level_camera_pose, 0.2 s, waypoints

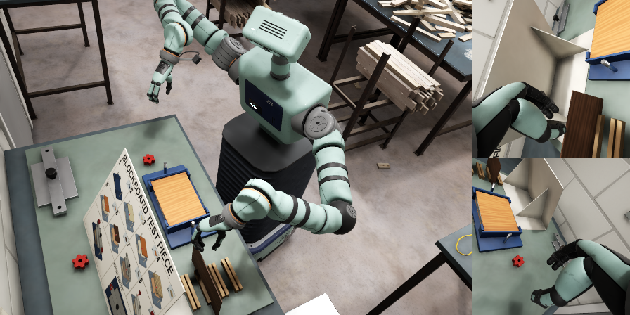R -139 778 944, 1 100 0, -55 0 -84, 46, tips 12 10 104, 18 68 105, 4 68 105. L 45 835 444, 1 96 -28, 100 -3 -5, 19, tips 13 -24 104, 18 -55 105, 3 -55 106. Base. Camera 1830, 10 74 67, 99 -14 0
R465695486501600500445500416046t500500500i500500500m500500500 L511709361501596472600497495019t500500500i500500500m500500500 B500500500

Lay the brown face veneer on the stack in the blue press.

L512711354499599488596504526019t500501500
